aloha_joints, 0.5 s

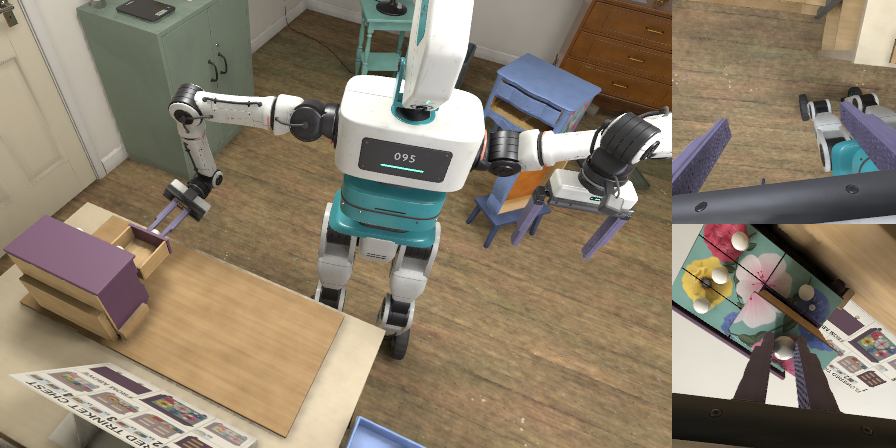R joints 23 90 -123 93 104 100 152, 244 -622 127, 97 -25 -1, 22 86 -47, 23. L joints 157 56 -119 104 -50 109 -135, 340 300 467, 0 0 -100, 0 -100 0, 128. Torso joints 400. Base. Camera 944 -82 1106, -65 -4 -75, -16 98 8
[2.734, 0.974, -2.084, 1.810, -0.864, 1.908, -2.349, 1.00, 0.401, 1.571, -2.145, 1.621, 1.822, 1.746, 2.649, 0.18, 0.400, 0.000, 0.000, 0.000]

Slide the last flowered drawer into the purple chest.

[2.734, 0.975, -2.084, 1.811, -0.864, 1.908, -2.349, 1.00, 0.419, 1.583, -2.121, 1.629, 1.823, 1.699, 2.635, 0.00, 0.400, 0.000, 0.000, 0.000]
